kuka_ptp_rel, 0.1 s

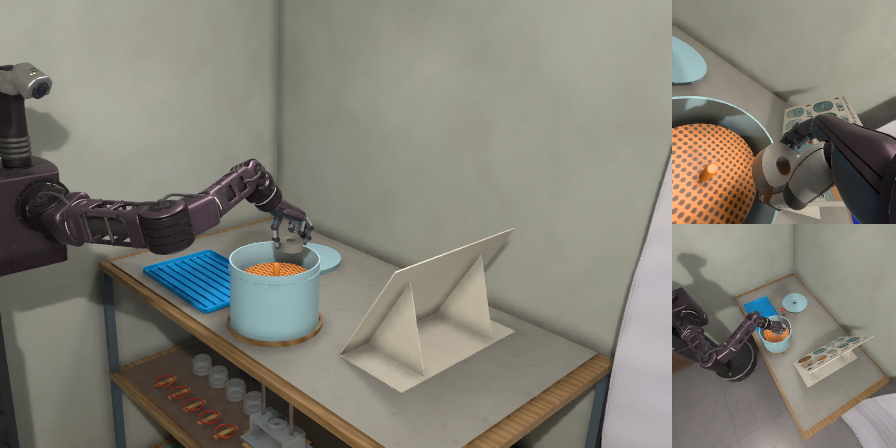R joints 119 75 -109 103 70 -68 47, 516 -381 245, 5 -2 -100, 96 -27 6, 49, tips 13 8 104, 20 69 105, 5 70 105, -8 35 47, -18 35 43. Torso joints 621. Base. Camera -402 -1546 835, 63 70 -34, 75 -66 4

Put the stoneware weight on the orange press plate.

PTP_REL {A1 -1.03, A2 -0.98, A3 0.23, A4 1.82, A5 -0.88, A6 0.08, A7 2.54}
GRIP(34.1)
